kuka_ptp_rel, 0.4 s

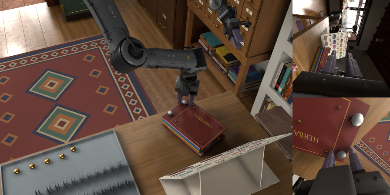R joints 48 19 -91 80 -65 -36 -147, 368 -68 78, 0 0 -100, -94 -35 0, 40. L joints 12 62 -73 89 33 33 -42, 430 260 226, 68 -73 -8, -2 -13 99, 29. Torso joints 685. Base. Camera 801 -876 1081, -43 53 -73, 79 62 -2

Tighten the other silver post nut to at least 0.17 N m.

R: PTP_REL {A1 0.03, A2 0.02, A3 -0.02, A4 0.10, A5 -0.07, A6 -0.01, A7 -0.05}
R: GRIP(18.0)
